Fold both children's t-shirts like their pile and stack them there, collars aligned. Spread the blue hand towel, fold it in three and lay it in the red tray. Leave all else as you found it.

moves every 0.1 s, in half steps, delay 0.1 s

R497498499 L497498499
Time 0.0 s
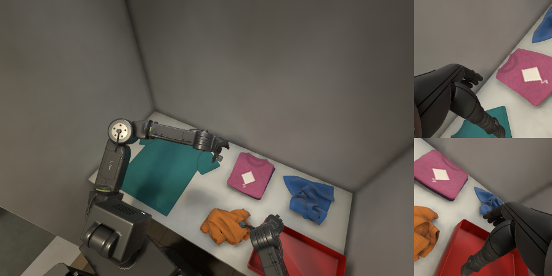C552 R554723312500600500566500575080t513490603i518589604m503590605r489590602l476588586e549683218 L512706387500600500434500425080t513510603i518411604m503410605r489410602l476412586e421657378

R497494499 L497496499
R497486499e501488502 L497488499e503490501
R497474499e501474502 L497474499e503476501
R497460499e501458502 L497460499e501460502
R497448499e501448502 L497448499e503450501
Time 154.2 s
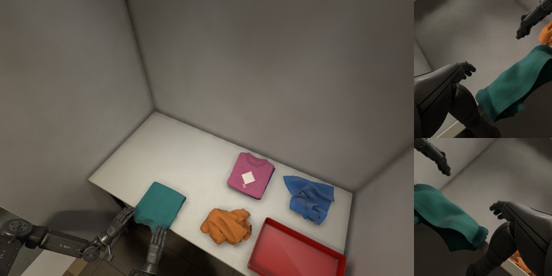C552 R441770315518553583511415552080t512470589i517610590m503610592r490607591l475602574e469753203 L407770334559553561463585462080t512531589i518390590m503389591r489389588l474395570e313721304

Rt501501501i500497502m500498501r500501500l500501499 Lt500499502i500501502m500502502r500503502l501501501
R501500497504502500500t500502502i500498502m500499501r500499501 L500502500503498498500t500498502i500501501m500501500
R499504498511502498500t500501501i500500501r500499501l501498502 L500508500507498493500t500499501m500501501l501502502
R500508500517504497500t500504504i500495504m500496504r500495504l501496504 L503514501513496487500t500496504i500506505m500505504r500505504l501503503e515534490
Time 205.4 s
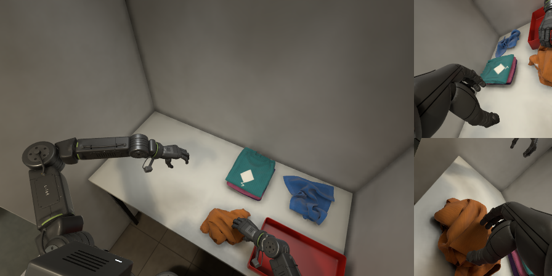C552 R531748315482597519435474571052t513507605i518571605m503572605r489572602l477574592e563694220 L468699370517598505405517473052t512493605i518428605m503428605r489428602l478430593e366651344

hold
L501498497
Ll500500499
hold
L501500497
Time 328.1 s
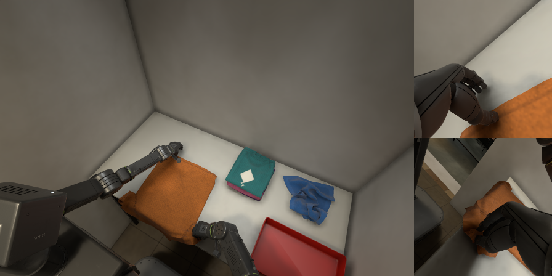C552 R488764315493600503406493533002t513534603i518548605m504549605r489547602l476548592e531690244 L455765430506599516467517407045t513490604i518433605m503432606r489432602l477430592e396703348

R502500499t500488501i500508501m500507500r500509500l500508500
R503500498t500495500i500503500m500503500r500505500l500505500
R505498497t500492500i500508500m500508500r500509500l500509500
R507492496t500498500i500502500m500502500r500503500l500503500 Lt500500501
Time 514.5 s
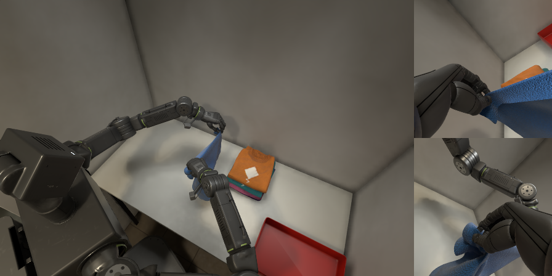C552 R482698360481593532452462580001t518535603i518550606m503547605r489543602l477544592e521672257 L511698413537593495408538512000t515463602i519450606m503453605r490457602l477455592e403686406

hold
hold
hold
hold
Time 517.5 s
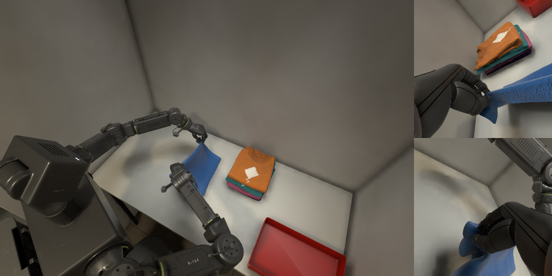C552 R459734375495599514466485593002t518534603i519550606m503547604r489543602l477544592e511693283 L487734428515599498402515512000t515464602i519450606m503454604r490457602l477456592e390696407

R444544528493510497500 L449548527501500509500t500484493
R445544529494510499500 L446550527501500506500
R445542529494510499500i498486495m500494498 L448548526501500506500i498514495
R445542529494510499500 L448548526501500506500
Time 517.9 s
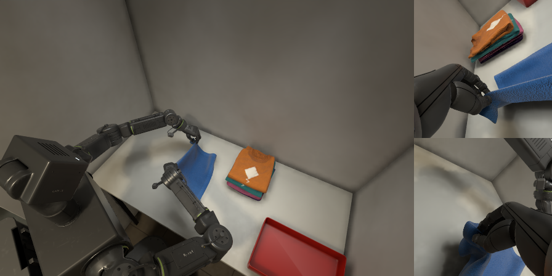C552 R451741379497599510471489595002t518534603i519550606m503547604r489543602l477544592e504698292 L480742432511599498401511512000t515463602i519450606m503454604r490457602l477456592e385697407

R444540528496510498500 L449546527501500506500r500501500
R446540527496510498500r500499500l500499500 L450546526501500506500m501505498
R448538526496510498500 L449544525
R450534526496510498500 L451540524500500504500
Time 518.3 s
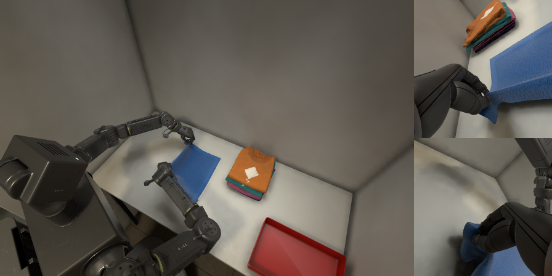C552 R440749385498600507477493597001t516534603i517549606m503547605r489542602l477544592e495704299 L469751438507600499401507512000t514464603i517450606m503455604r490458602l477456592e381699406

R451530524497510499500 L453536522500500504500t501483492
R455528523497510499500 L457534522
R456526520497508499500 L459530521502500503500
R461524520499508498500e454508529 L461528520l500501500
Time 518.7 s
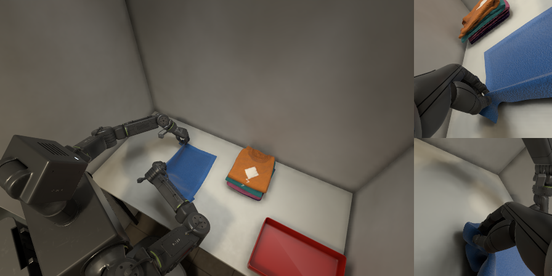C552 R432754390499600504482496598001t516534603i517549606m503547605r489542602l477543592e485707305 L461758442505600499401505512000t515464603i517450606m503455605r490458602l477456592e378700405

R462522519500508500500i500486495e458506526 L464524518502500503500
R467516516500508500500 L471520514
R476512510500506500500 L478514509
R484506505t499520491 L486508504
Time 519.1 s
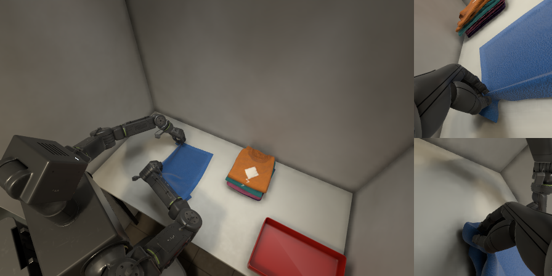C552 R427758393499600503486497599002t517534604i518549606m503547605r489542602l477543592e478709309 L456762445504600500401504512000t515464603i517450606m503455605r490458602l477457592e376701405

hold
hold
Rm501494497r500499500
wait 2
R498498497500502500500t499518492i499487495m500494498r500501500 L497498499t500485493l500499500
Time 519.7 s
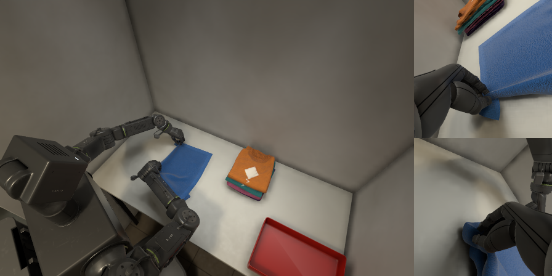C552 R425759394500600503487497599002t517534604i518549606m503547605r489541602l477543592e476709310 L454763446504600500401504512000t515464603i517450606m503454605r490458602l477457592e376702405

Rt497509496i499492497m500498499r500504500l500504500 L494500499t499494497i500508497m500501499r499496501l500496500
Rt496498500i499500499m500503500r500509500l500509500 L490504499t498505501i500501499m500496500r500493500l500492500
R497500495t496496501i500501499l500508500 L488506500t498507502i500500499r500493500l500494500
Rt496490501i500506500m500508500r500510500l500507500 L487504501t498514502i500494500m500490501r500493499l500493500
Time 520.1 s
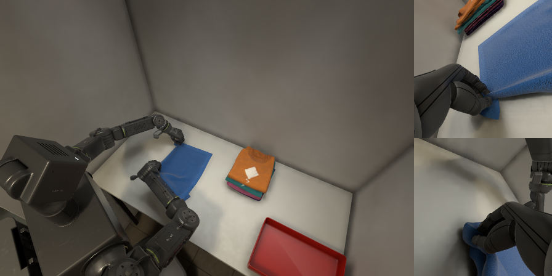C552 R425759394500600503488497599005t515532604i517550606m503549605r489547602l477549592e476709310 L453764446504600500401504512002t514466603i517450606m503452605r490454602l477452592e375702405

Rt497494500i500503500m500504500r500504500 L487502501t499509501i500497500m500496501r500495500
R499496498t498491500i500507500m500507500r500507500l500507500 L486500500t500508500i500493500m500493500r500492500l500491500
Rt500498500i500501500m500501500r500502500l500503500 L483500499t500501500i500499500m500499500r500496501l500496500
R499492498t501494500i500506500m500506500r500507500l500507500 L483498499t500505500i500494500m500494500r500493500l500492500e490492504
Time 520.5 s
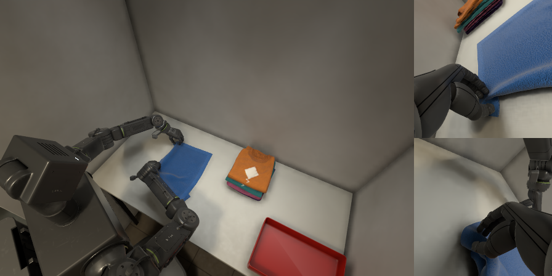C552 R425759393500600503488497599020t512523605i518555605m503556605r489555602l477556592e476709310 L451765447504600500401504512020t513477605i517445605m503445605r490445602l477444592e374702404

R501490497t501494500i500506500m500506500r500507500l500508500 L486498500t500507500i500492500m500492500r500491500l500491500
R503482498503500501500i500506500m500506500 L490492499t500507500
R512474500504502500500 L495486496500498500500r500496500
R525460503507504500500 L500470496
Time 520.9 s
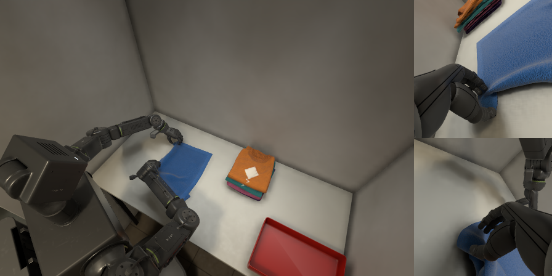C552 R425757394499600504488496599032t513517605i518562605m503562605r489562602l477564592e476709310 L449764447504600500401504512034t512484605i517437605m503437605r490436602l476435592e372701405

R539448506510508501500 L502458496500496500500
R552448508510510501500 L502452496500494500500
R560458510507512500500 L504456495500494500500
R565474514504512500500 L506464494500494500500
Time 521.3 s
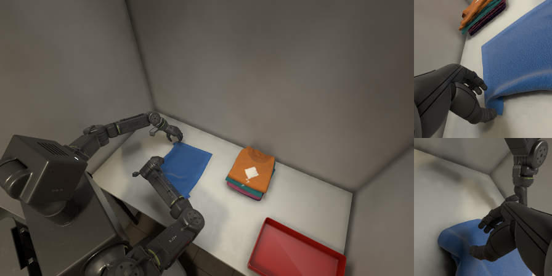C552 R432749395499600509493491599033t513516605i518562605m503562605r489563602l477565592e480707309 L449758447504600500401504509036t512485605i517437605m503436605r490436602l476434592e369698406

R569488516503512501500 L506472494500492500500
R575496519502514499500e526484496 L508480495500490500500
R583500519500516500500e529476498 L508482495500490500500
R591498521500516500500e534466502 L511484495500488500500
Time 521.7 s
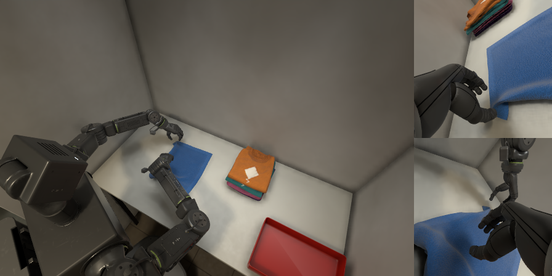C552 R444747398500599510500490599033t513516605i518562605m503562605r489563602l477565592e485705307 L450754447503600500400503505036t512485605i517437605m503436605r490436602l476434592e367696407

R599500523500518500500e532466501 L514484496500488500500
R605500524502518499500e526472500 L518488496500486500500
R611502527502520499500e518478503 L520488494500484500500
R618502530502522499500e512480504 L520490494500482500500
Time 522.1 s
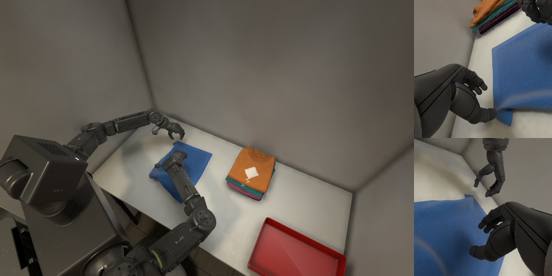C552 R459747402501599510509490599033t513516605i518562605m503562605r489563602l477565592e491700307 L452752447503600500400503498036t512485605i517437605m503436605r490436602l476434592e367696407

R621500531502522499500e506480510 L520492494500482500500
R607502525500520500500e502482511 L518494496500484500500
R585502520500516500500e497486514 L514496496500488500500
R551500510e496490509 L508498497502492499500
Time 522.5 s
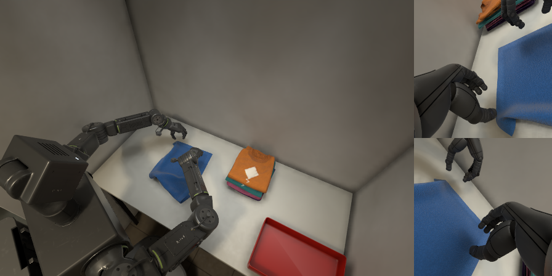C552 R481748408502599510523490597033t513516605i518562605m503562605r489563602l477565592e493697308 L456750446503600500401503487036t512485605i517437605m503436605r490436602l476434592e368696407

R524498504 L502498496
R506498499
L500498496500500500500
hold
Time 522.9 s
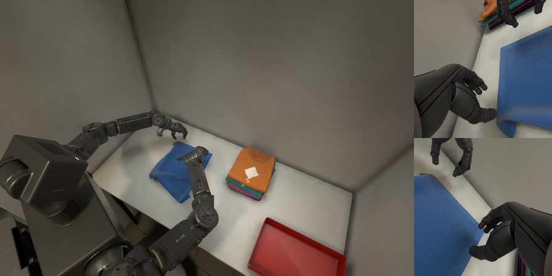C552 R486748410502599510525490596033t513516605i518562605m503562605r489563602l477565592e492695309 L457750446503600501401504484036t512485605i517437605m503436605r490436602l476434592e368696407

hold
R500498496
R503498493500502500500 L504496495 B500499502
R506498491 L508496495500502500500 B501499505
R510498489500504500500 L514498492 B501498507
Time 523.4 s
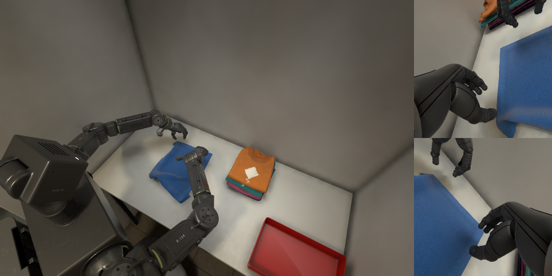C552 R486748410503599510525490596033t513516605i518562605m503562605r489563602l477565592e493695309 L457751446503600501401503484036t512485605i517437605m503436605r490436602l476434592e369696407

R513500487500504500500 L518498491500504500500 B501498509
R514500484502506499500 L522498491500506500500 B501497511
R516498480502506499500 L526496489500508500500 B502497514
R521498477500508500500 L531498485500508500500 B502496516
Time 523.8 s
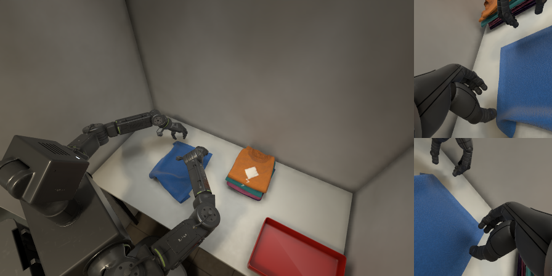C552 R485748410503599510525490596033t513516605i518562605m503562605r489563602l477565592e494696309 L457750446503600501401503484036t512485605i517437605m503436605r490436602l476434592e369696406

R526498477500508500500 L535498485502508499500 B502496517
R527498476500510500500 L539498483502508499500 B502495518
R530498472500510500500 L542498481500510500500 B502495520
R530498469500510500500 L544498480500510500500 B503494522
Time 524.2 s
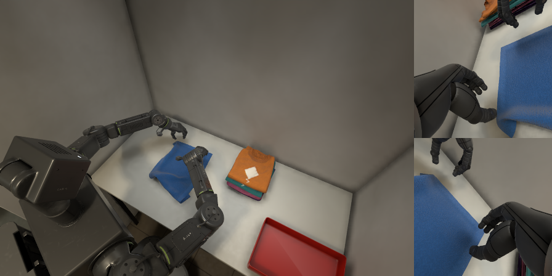C552 R485748410503599510525489596033t513516605i518562605m503562605r489563602l477565592e498697310 L457750446504600501401504484036t512485605i517437605m503436605r490436602l476434592e370698404

R532498468500510500500 L547496480500512500500 B503494523
R533498470500512500500 L548498479500512500500 B503494523
R535498469500512500500 L551496480500512500500 B503495523
R535498466500512500500e525500475 L550498478500512500500 B503494524
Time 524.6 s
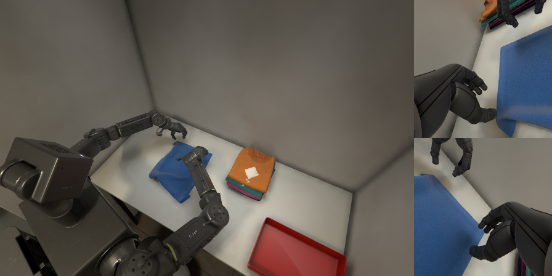C552 R485748410503599510525489596033t513516605i518562605m503562605r489563602l477565592e502698311 L457750446503600500401503484036t512485605i517437605m503436605r490436602l476434592e372698401

R534498467500512500500e525498475 L550498478502512499500 B503494524
R535498466500512500500 L552498477502512499500 B503494524
R536498468500512500500 L550498478502512499500 B503494524
R533500470500512500500 L549498481500510500500 B503494523
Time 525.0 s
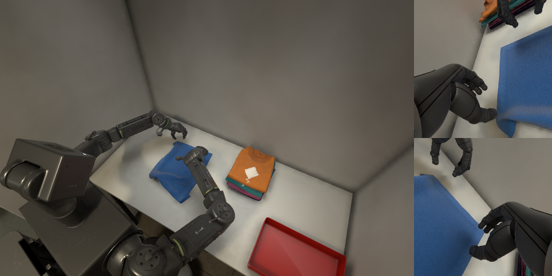C552 R485748410503599510525489596033t513516605i518562605m503562605r489563602l477565592e508698313 L457751446504600501401504484036t512485605i517437605m503436605r490436602l476434592e374699398

R533498470500512500500 L547498480500510500500 B503495522
R531498471500510500500 L545496481500510500500 B502495521
R530500472500510500500 L542496483500510500500 B502495520
R526500474500510500500 L539496483500510500500 B502495519
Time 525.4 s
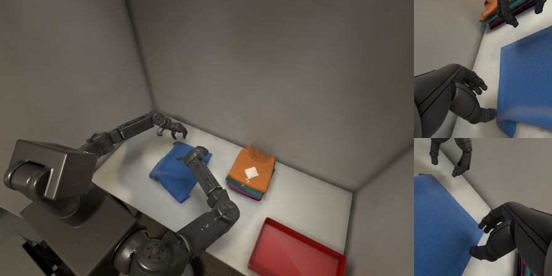C552 R485748410503599510526489596033t513516605i518562605m503562605r489563602l477565592e512699315 L457751446504600500401504484036t512485605i517437605m503436605r490436602l476434592e377699395

R525498475500508500500 L536498482501508502500 B502496517
R522498479500508500500 L534498486503508501500 B502496515
R519498481500506500500 L529498486502506499500 B502497513
R517498485500506500500 L523498488500506500500 B501497511
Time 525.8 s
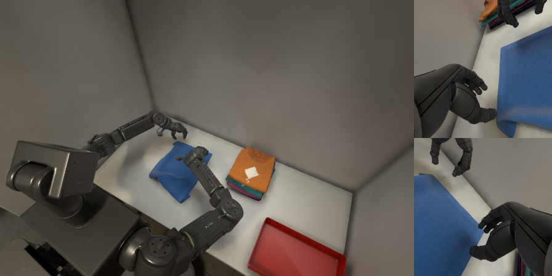C552 R486748410503599510526489596033t513516605i518562605m503562605r489563602l477565592e515699316 L457750446503600501401503484036t512485605i517437605m503436605r490436602l476434592e379699393

R513500487 L518498491 B501498508
R510498489500504500500 L514498492500504500500 B501499506
L508498495 B501499504
hold
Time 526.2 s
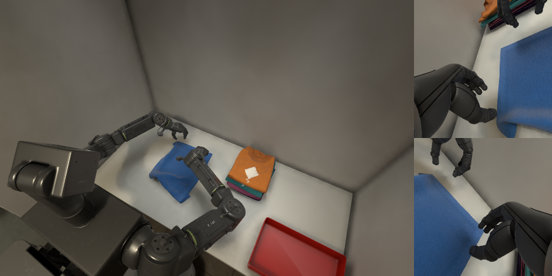C552 R486748409502599510526489596033t513516605i518562605m503562605r489563602l477565592e517700316 L458750446503600501401503484036t512485605i517437605m503436605r490436602l476434592e381699392

hold
hold
R500498496
hold
